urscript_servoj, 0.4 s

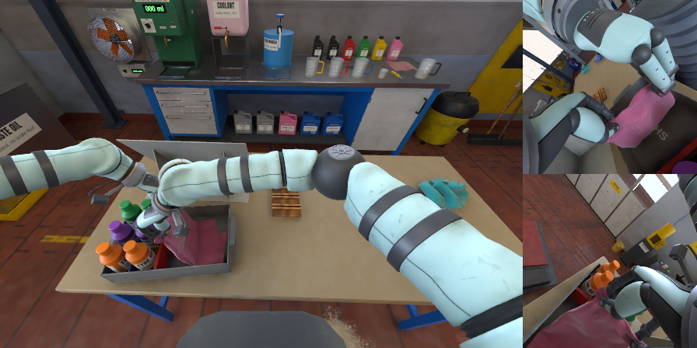R joints 87 1 -81 76 99 -52 10, 317 251 1041, 0 0 -100, -8 100 0, 0, tips 15 37 101, 17 51 105, 4 48 104. L joints 63 80 -77 104 138 -57 -50, 411 260 1033, 0 0 -100, -9 100 0, 0, tips 14 -39 101, 17 -50 106, 3 -49 105. Torso joints 372. Base. Head 0 45. Camera 86 4 1504, 69 0 -72, 0 -100 0
servoj([1.5264, 0.0158, -1.4106, 1.3316, 1.7298, -0.9157, 0.1800]) # right
rq_move(255) # right
set_thumb([0.015, 0.037, 0.101]) # right
set_index([0.017, 0.051, 0.105]) # right
set_middle([0.004, 0.048, 0.104]) # right
servoj([1.0966, 1.3911, -1.3375, 1.8233, 2.4158, -0.9912, -0.8732]) # left
rq_move(255) # left
set_thumb([0.014, -0.039, 0.101]) # left
set_index([0.017, -0.050, 0.106]) # left
set_middle([0.003, -0.049, 0.105]) # left
set_torso([0.372])
set_base([0.000, 0.000, 0.0000])
set_head([0.0015, 0.7848])

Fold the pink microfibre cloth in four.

servoj([1.5872, 0.1349, -1.3627, 1.4763, 1.7943, -0.9755, 0.2365]) # right
set_thumb([0.018, 0.063, 0.085]) # right
set_index([0.017, 0.026, 0.093]) # right
set_middle([0.004, 0.037, 0.099]) # right
servoj([1.2021, 1.3988, -1.3152, 1.8744, 2.4304, -1.0533, -0.7244]) # left
set_thumb([0.018, -0.064, 0.085]) # left
set_index([0.016, -0.024, 0.092]) # left
set_middle([0.004, -0.037, 0.099]) # left
set_base([0.000, 0.000, 0.0001])
